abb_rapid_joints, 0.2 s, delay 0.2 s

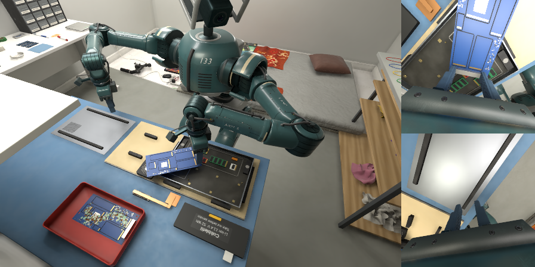R joints 105 58 -96 117 -80 92 -91, 401 -238 91, 1 0 -100, -51 -86 -1, 30. L joints 90 57 -81 126 96 -98 32, 357 207 74, -1 0 -100, -61 -79 0, 55. Torso joints 245. Base. Camera 688 481 637, -54 -42 -73, -62 78 0
T_ROB_R: MoveAbsJ [105.1,58.3,-96.4,116.7,-80.4,91.8,-91.1], vmax, fine, tool0;
T_ROB_R: g_MoveTo 30.0;
T_ROB_L: MoveAbsJ [89.7,57.0,-80.7,126.0,95.6,-97.5,32.0], vmax, fine, tool0;
T_ROB_L: g_MoveTo 55.2;
Set_torso [244.5];
Set_base [0.0,0.0,0.0];

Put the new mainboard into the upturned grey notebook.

T_ROB_L: MoveAbsJ [87.5,71.6,-78.5,123.5,94.5,-98.4,-2.9], vmax, fine, tool0;
T_ROB_L: g_MoveTo 45.7;
Set_base [-0.1,0.0,0.0];
